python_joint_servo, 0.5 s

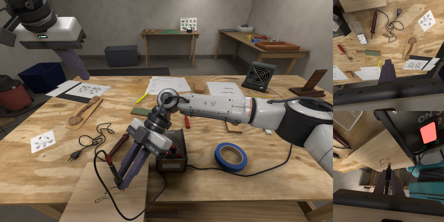R joints 84 12 -93 82 -46 69 101, 325 123 85, -57 51 -64, -67 -74 0, 18. L joints 114 48 -85 92 -91 94 -135, 564 264 289, 43 1 -90, -2 100 0, 0. Torso joints 391. Base. Head 0 39. Camera 156 0 471, 78 0 -63, 0 -100 0
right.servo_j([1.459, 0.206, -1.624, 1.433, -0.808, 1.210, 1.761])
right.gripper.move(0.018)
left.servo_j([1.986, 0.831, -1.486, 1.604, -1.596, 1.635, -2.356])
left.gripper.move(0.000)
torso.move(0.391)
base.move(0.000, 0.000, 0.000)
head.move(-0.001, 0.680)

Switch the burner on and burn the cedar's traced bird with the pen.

right.servo_j([1.459, 0.168, -1.625, 1.393, -0.807, 1.215, 1.761])
right.gripper.move(0.000)
left.servo_j([1.985, 0.831, -1.486, 1.602, -1.596, 1.635, -2.357])
head.move(0.000, 0.679)
